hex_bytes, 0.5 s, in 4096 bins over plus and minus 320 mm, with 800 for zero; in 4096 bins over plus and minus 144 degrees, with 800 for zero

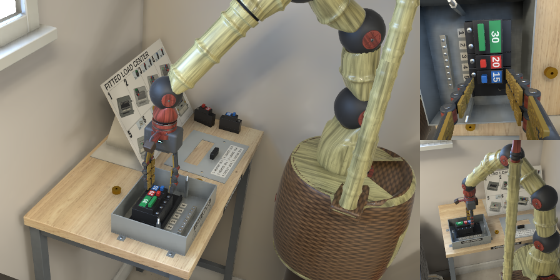R -50 882 1159, 0 100 0, -94 0 33, 55. Camera 975, 5 53 84, 100 -10 0

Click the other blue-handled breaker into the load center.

6137D068C8007F2807960
